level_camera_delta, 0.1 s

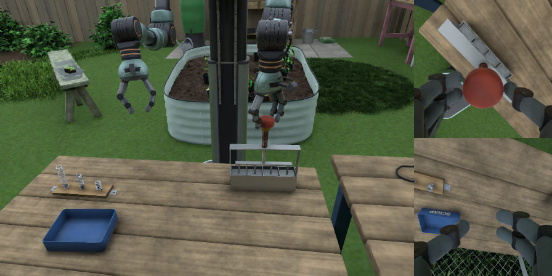R -229 360 819, 7 94 -33, 98 0 21, 31, tips 0 -25 145, 12 24 146, -12 24 146. L 155 376 734, 0 100 0, -78 0 -63, 49, tips 0 34 145, 12 -32 146, -12 -33 147. Base. Camera 618, -2 50 86, 100 4 0

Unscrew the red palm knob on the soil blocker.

R500500500500500500501t500500500i500500500m500500500 L500499500500557500501t500500500i500500500 B500500500
